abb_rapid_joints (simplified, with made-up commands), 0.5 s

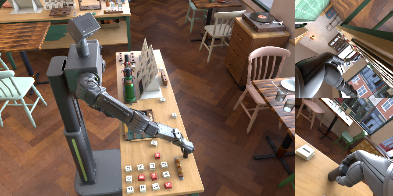R joints 69 36 -120 59 39 -22 81, 614 -306 58, 1 -1 -100, 100 -10 1, 26, tips 12 19 104, 20 57 106, 5 57 105, -8 34 53, -18 33 48. L joints 3 39 -103 101 -108 -69 30, 191 48 111, 100 -1 0, 1 100 1, 81, tips 13 8 104, 18 -86 105, 3 -86 105, -11 -86 102, -23 -84 88. Torso joints 864. Base. Camera 266 -1180 1312, 9 74 -66, 99 -12 -1
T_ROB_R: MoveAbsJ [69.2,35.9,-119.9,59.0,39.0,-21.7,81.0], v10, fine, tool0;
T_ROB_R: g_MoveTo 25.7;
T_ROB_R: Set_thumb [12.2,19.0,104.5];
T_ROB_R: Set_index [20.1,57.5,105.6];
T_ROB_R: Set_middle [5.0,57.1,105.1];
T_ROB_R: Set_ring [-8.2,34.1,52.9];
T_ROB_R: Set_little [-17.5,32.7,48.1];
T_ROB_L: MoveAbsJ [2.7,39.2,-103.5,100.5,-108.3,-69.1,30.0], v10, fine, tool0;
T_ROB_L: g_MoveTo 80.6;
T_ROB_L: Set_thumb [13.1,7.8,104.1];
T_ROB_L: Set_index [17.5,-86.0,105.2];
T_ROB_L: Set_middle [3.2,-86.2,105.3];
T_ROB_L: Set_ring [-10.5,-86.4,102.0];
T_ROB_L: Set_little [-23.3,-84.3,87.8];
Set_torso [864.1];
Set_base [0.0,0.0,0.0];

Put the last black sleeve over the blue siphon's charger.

T_ROB_R: MoveAbsJ [76.7,41.9,-120.2,71.0,41.7,-27.9,78.1], v100, fine, tool0;
T_ROB_R: g_MoveTo 11.0;
T_ROB_R: Set_thumb [13.3,32.3,101.6];
T_ROB_R: Set_index [19.1,49.4,103.6];
T_ROB_R: Set_middle [4.9,50.1,103.2];
T_ROB_R: Set_ring [-8.1,34.1,49.3];
T_ROB_R: Set_little [-17.2,32.9,44.3];
T_ROB_L: Set_thumb [13.2,7.2,104.2];
T_ROB_L: Set_index [17.5,-85.8,105.3];
T_ROB_L: Set_middle [3.2,-86.4,105.3];
T_ROB_L: Set_ring [-10.5,-86.6,101.9];
T_ROB_L: Set_little [-23.5,-85.9,87.4];
Set_base [0.0,-0.1,0.0];
